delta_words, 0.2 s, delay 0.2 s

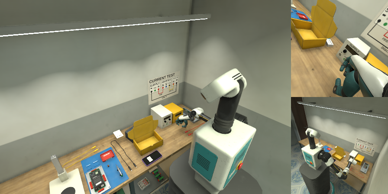R 285 915 1035, -19 98 -7, -85 -13 51, 12, tips 17 28 106, 17 66 108, 7 43 74, -10 40 66, -21 39 60. Base. Camera 999, -2 50 87, 100 4 0

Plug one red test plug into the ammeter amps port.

R right 55 down 20 away 18 tipnear 8 cw 16 tipleft 2 open 1t500500500i500500500m500501499r500500500l500500500 B500500500
